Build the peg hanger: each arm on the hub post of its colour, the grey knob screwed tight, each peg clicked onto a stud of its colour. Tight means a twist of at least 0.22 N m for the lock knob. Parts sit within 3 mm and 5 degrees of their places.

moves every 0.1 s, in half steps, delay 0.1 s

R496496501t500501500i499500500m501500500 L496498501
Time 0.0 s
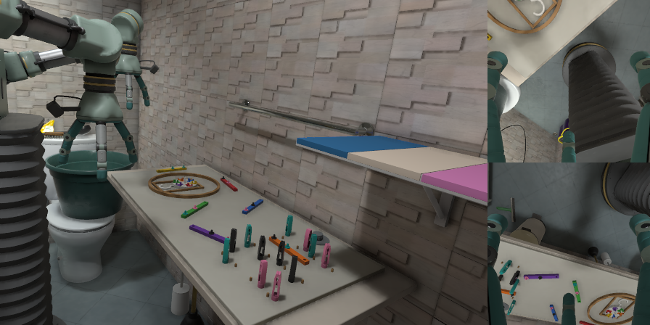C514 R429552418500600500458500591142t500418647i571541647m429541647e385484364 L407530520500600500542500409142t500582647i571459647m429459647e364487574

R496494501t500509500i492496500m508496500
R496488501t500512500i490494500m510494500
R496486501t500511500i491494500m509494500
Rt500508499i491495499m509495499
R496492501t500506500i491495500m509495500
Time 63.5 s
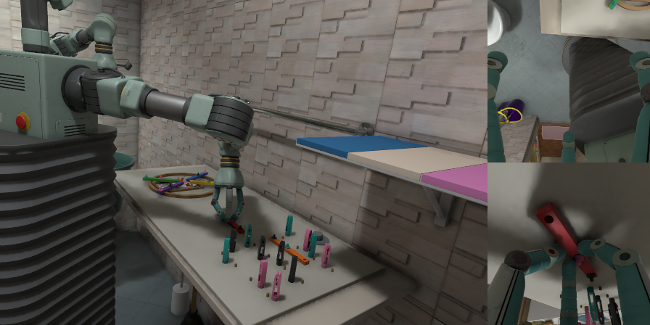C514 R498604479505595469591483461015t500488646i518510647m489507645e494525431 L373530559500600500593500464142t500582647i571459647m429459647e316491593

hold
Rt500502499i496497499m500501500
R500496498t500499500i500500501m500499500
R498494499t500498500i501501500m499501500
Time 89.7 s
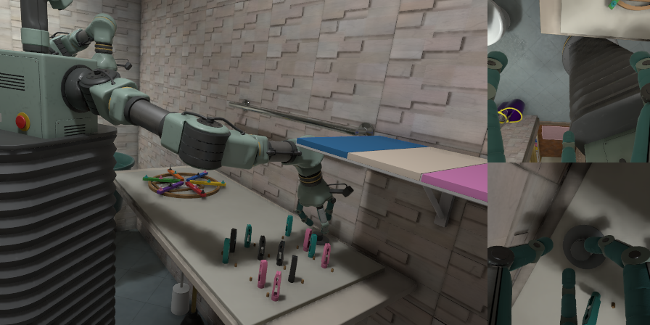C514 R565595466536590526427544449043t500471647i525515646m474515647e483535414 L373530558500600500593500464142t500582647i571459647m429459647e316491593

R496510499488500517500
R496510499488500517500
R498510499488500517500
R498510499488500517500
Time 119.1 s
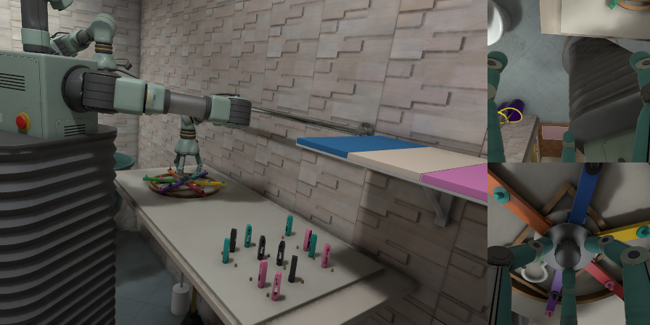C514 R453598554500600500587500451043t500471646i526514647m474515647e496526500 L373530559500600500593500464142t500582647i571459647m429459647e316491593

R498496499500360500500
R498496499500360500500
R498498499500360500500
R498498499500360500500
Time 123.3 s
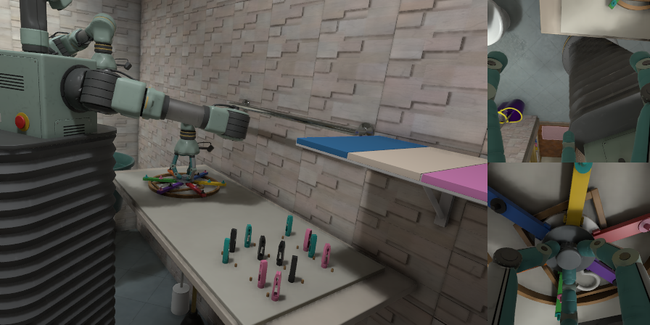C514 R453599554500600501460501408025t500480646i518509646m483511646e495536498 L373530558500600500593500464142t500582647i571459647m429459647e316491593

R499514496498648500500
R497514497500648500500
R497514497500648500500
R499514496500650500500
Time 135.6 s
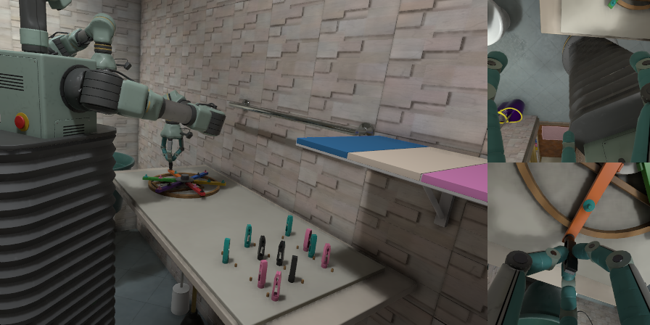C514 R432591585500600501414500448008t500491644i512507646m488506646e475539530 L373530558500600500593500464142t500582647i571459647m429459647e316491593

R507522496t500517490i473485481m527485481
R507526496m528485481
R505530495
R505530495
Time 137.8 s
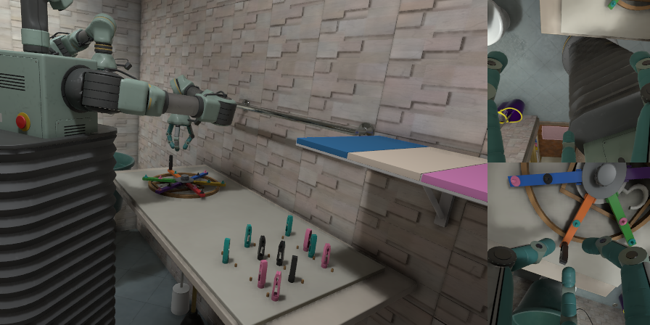C514 R443575575500600501414501449038t500473646i523513646m476514646e485528520 L373530559500600500593500464142t500582647i571459647m429459647e316491593

R601510390498504500500
R601510390
R599508390498504500500
R599508390500504500500
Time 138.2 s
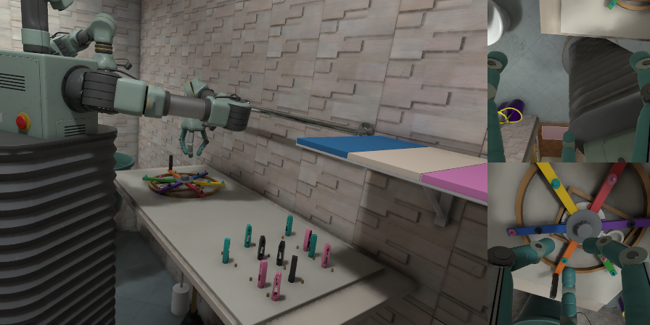C514 R459576558500600501413500451038t500473646i524513646m476514647e496528499 L373530558500600500593500464142t500582647i571459647m429459647e316491593

R599508388500504498500
R599508388500504498500
R599508390
R599508390500504500500
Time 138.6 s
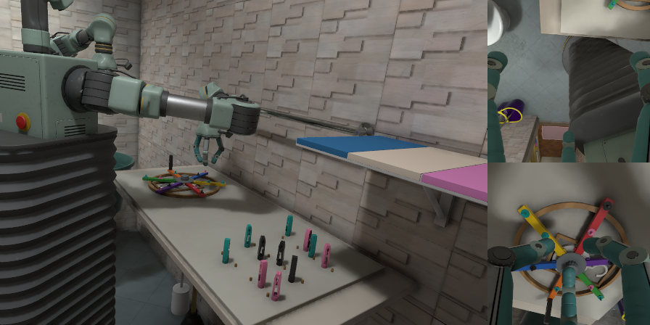C514 R478578538500600500412500453038t500473646i524513646m476514647e502526469 L373530558500600500593500464142t500582647i571459647m429459647e316491593

R599508390500504500500
R599508390500504500500
R599508390500504500500
R599508390500504498500
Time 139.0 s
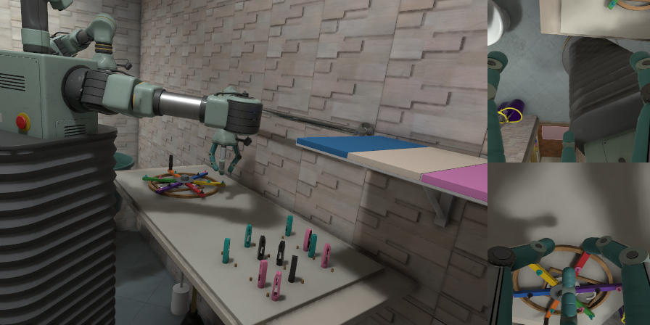C514 R494580521500600501411500455038t500473646i524513646m476514647e500522448 L373530558500600500593500464142t500582647i571459647m429459647e316491593

R599508390500504498500
R599508390
R601508390500504500500
R601508390500504500500
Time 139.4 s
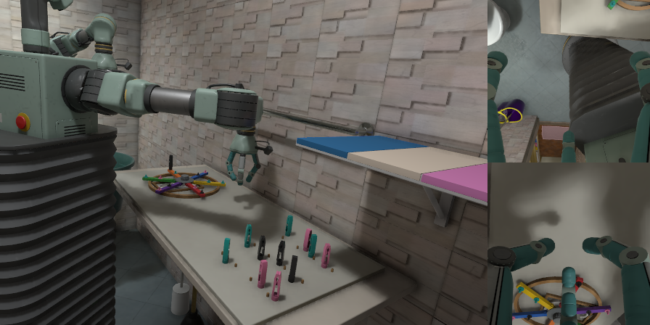C514 R508582506500600501410500456038t500473646i524513646m476514647e497518436 L373530558500600500593500464142t500582647i571459647m429459647e316491593

R601508390
R599508390500504498500e480488459
R599508390500504498500
R598508393500504498500
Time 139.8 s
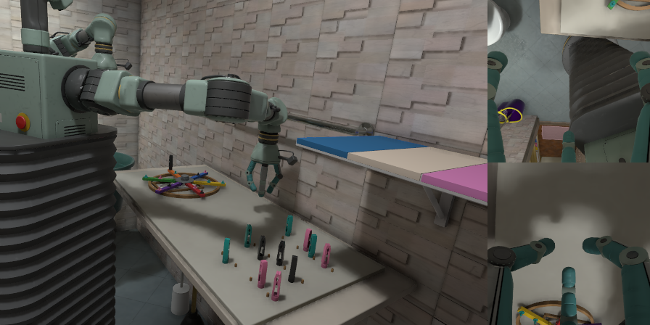C514 R527584487500600501409500458038t500473646i524513646m476514647e492513425 L373530558500600500593500464142t500582647i571459647m429459647e316491593

R590508401
R576510414500504498500
R553518438
R532526462
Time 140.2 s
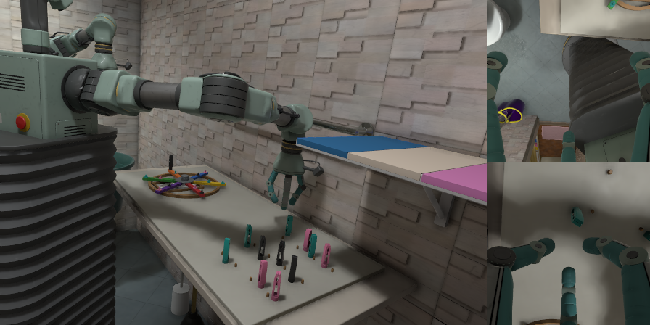C514 R540585473500600501408500460038t500473646i524513646m476514647e491512424 L373530558500600500593500464142t500582647i571459647m429459647e316491593

R514522482
hold
hold
R496498499
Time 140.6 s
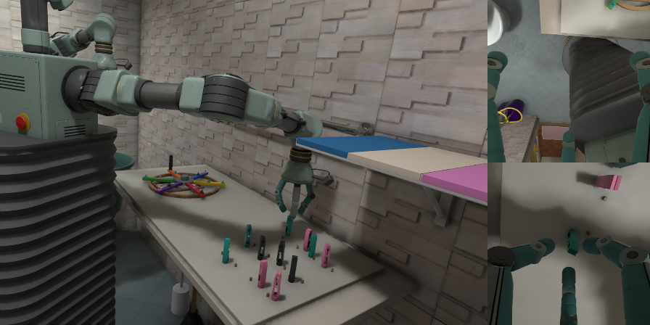C514 R545589468500600500408500461038t500473646i524513646m476514647e491513424 L373530559500600500593500464142t500582647i571459647m429459647e316491593

hold
hold
R495522495500502500500t500504500i496498500m504497500
R492544494500506500500
R492548494t500504500m505497500
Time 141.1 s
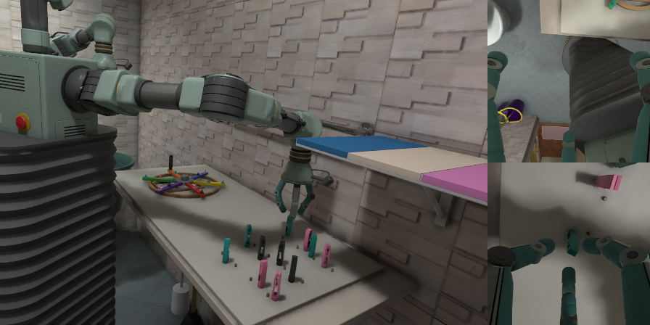C514 R544590468500600500408501461037t500474646i523513646m477513647e491513424 L373530559500600500593500464142t500582647i571459647m429459647e316491593

R493532496t500504500i496498500m505498500
Rt500504500i496498500m505498500
R496502499500500500500t500504500i496498500m505497500
Rt500504500i496498500m505497500
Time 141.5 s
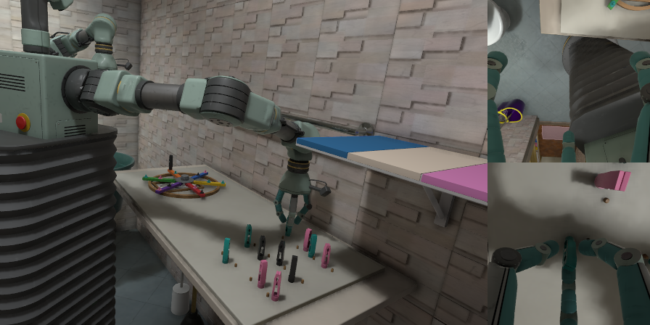C514 R544597467500600500407500463025t500479646i518511646m483510647e491514425 L373530559500600500593500464142t500582647i571459647m429459647e316491593

R498494499t500504500i496498500m505497500
R496476501t500504500i496498500m505497500
R493458504t500504500i496498500m505497500
R478450520t500504500i499500500m501500499
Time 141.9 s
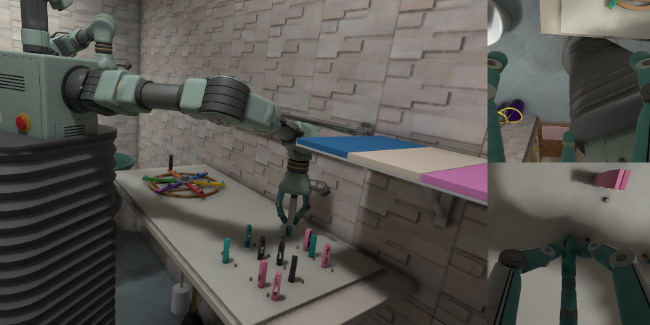C514 R544596467500600500407500463015t500484646i515508647m488507647e491514425 L373530559500600500593500464142t500582647i571459647m429459647e316491593

R460454538500498500500t500502500i500500499e496500493
R435468565500496500500t500505497i491495495m510495494
R417478583500496500500t500510494i483490490m518489490
R402486597498494500500t500514492i478487487m522487486
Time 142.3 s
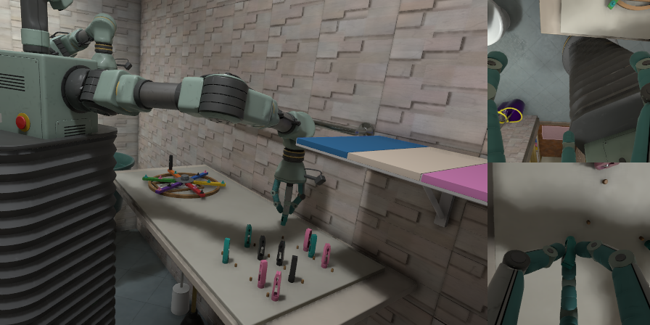C514 R539589472500600500407500462013t500487646i514508647m489507647e490513423 L373530558500600500593500464142t500582647i571459647m429459647e316491593

R395488605499494502500i478489487m520488487
R391490606499494502500m518489488
R392490608500494502500t500512494i485491491m510491493
R391490606500494502500t500510495i489492493m506493495
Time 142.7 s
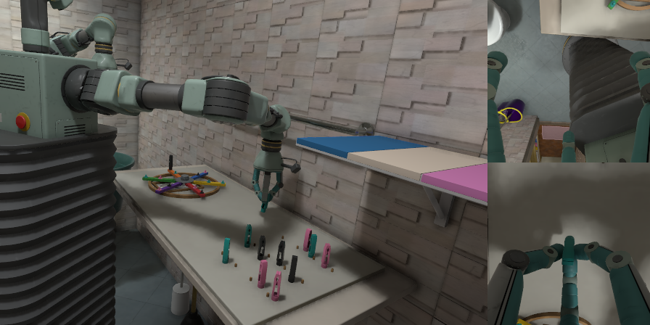C514 R523588488500600499409499460006t500487646i511507645m495505644e492514427 L373530559500600500593500464142t500582647i571459647m429459647e316491593

R391490606500494502500
R391490606500494502500
R392490608500494500500m507492495
R392490608500494500500
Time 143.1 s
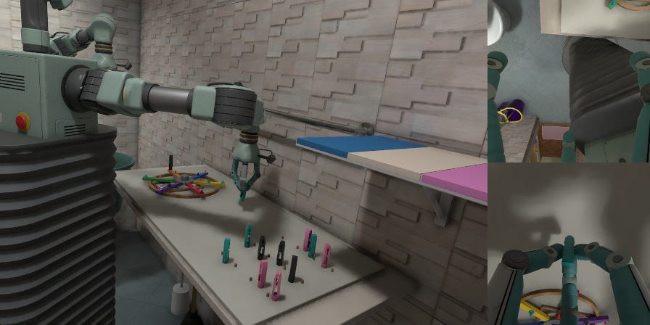C514 R506587506499600499410499457006t500487646i511507645m494505645e497518437 L373530559500600500593500464142t500582647i571459647m429459647e316491593

R392490608500494500500
R392490608500494502500i490491493e520536627
R392490608500494502500
R392490608500494502500
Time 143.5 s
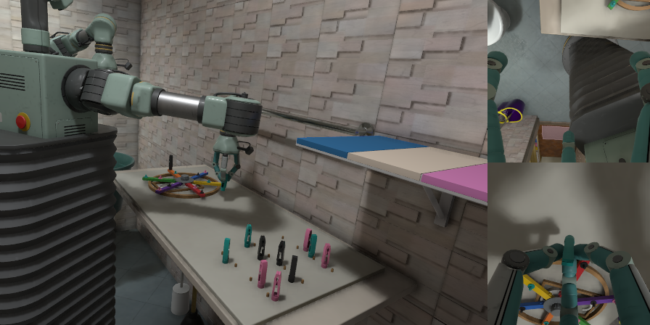C514 R490586523499600499411498454006t500487646i511507645m494505645e501525454 L373530559500600500593500464142t500582647i571459647m429459647e316491593

R391490606500494502500t500511494i490490493m506491495
R391490606500494502500
R391490606500494500500
R391490606500494500500
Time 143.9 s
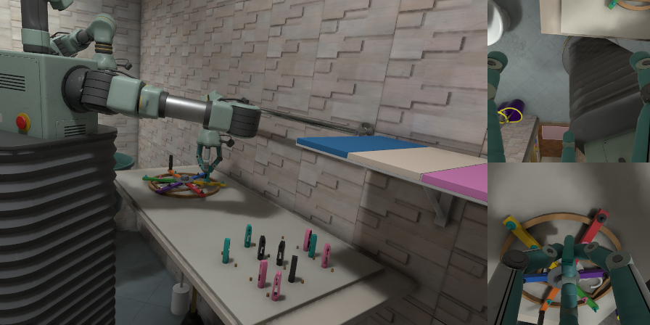C514 R471585542498600499413497450007t500486646i511506645m493504645e500530482 L373530559500600500593500464142t500582647i571459647m429459647e316491593

R392490608500494500500t500512494m505493496
R392490608500494502500
R395490603
R403492595500496502500
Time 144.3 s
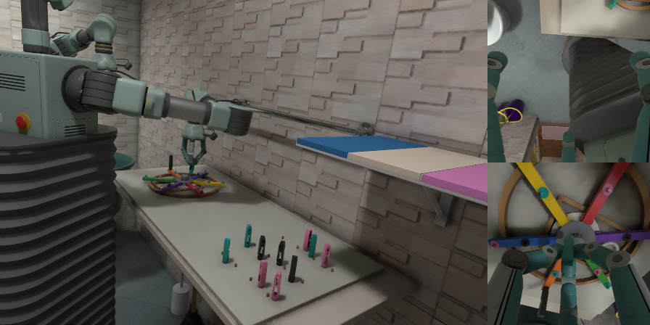C514 R454584560497600498415497448007t500486646i511506645m493504645e493532505 L373530559500600500593500464142t500582647i571459647m429459647e316491593

R416496579500496500500t501513493i490490493
R440510557
R463520533
R483520514i491489493m504493497
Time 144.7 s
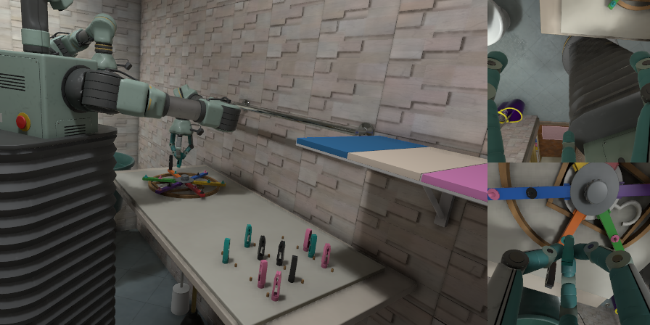C514 R442584572497600498416496446006t500486646i511506645m493504645e485533519 L373530559500600500593500464142t500582647i571459647m429459647e316491593

hold
hold
hold
Rt501514493
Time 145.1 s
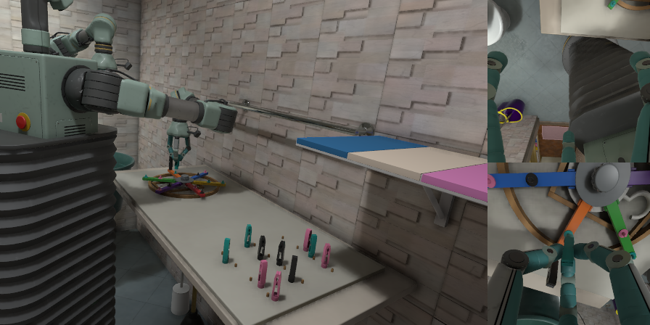C514 R440586574497600498416497446007t500487646i511506645m493503645e485534519 L373530559500600500593500464142t500582647i571459647m429459647e316491593

R498498499
R498488499t501511495i492490494m502496498
R499468496t501509496i493491495m501497499
R507454486t501508496i494492496m501498499
R519456467t500507496i495493496
R535470438t500506497i495493497
